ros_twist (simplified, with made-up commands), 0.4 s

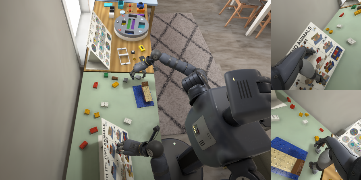R 232 -570 116, 1 6 -100, 99 -11 0, 59, tips 15 9 124, 24 83 125, 7 83 125, -10 41 65, -21 39 59. L 420 -60 202, 0 0 -100, -82 57 0, 96, tips 15 12 123, 21 -106 124, 4 -106 125, -13 -107 122, -28 -104 102. Base. Camera 533 179 1159, -20 -52 -83, -96 25 8

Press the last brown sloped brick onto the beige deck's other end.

right_twist: {linear: {x: 0.191, y: -0.128, z: -0.013}, angular: {x: -0.07, y: 0.01, z: -0.29}}
right_gripper: {position: 0.059}
right_thumb: {thumb_x: 0.000, thumb_y: 0.000, thumb_z: 0.000}
right_index: {index_x: 0.000, index_y: 0.000, index_z: 0.000}
right_middle: {middle_x: 0.000, middle_y: 0.000, middle_z: 0.000}
right_ring: {ring_x: 0.000, ring_y: -0.003, ring_z: 0.000}
right_little: {little_x: 0.000, little_y: 0.000, little_z: 0.000}
left_twist: {linear: {x: 0.000, y: 0.000, z: 0.000}, angular: {x: 0.00, y: 0.00, z: 0.00}}
left_gripper: {position: 0.096}
left_thumb: {thumb_x: 0.000, thumb_y: 0.000, thumb_z: 0.000}
left_index: {index_x: 0.000, index_y: 0.000, index_z: 0.000}
left_middle: {middle_x: 0.000, middle_y: 0.000, middle_z: 0.000}
left_ring: {ring_x: 0.000, ring_y: 0.000, ring_z: 0.000}
left_little: {little_x: 0.000, little_y: 0.000, little_z: 0.000}
cmd_vel: {linear: {x: 0.000, y: 0.000}, angular: {z: 0.000}}
